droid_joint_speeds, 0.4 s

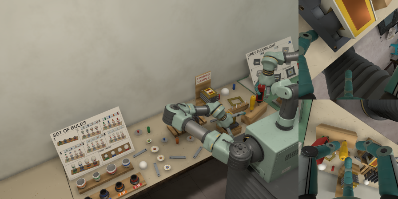R joints 128 56 -117 123 -101 102 119, 391 -279 246, 0 0 -100, 1 100 0, 38, tips 0 -27 146, 23 13 146, -23 14 146. L joints 96 23 -112 120 -113 47 -2, 388 -50 97, 0 -50 -86, 0 -86 50, 142, tips 0 112 126, 62 -36 147, -62 -35 147. Torso joints 347. Base. Camera -520 794 1344, 72 -28 -63, -44 -89 -12

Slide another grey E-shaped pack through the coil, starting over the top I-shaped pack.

[0.00, 0.00, 0.00, 0.00, 0.00, 0.00, 0.00, 0.74, 0.000, 0.000, 0.000, 0.000, 0.000, 0.000, 0.000, 0.000, 0.000, -0.01, -0.06, 0.02, -0.06, 0.02, 0.01, -0.01, 0.00, 0.000, 0.000, 0.000, -0.007, 0.003, -0.001, 0.000, 0.000, 0.000, 0.000, 0.000, 0.000, 0.000]
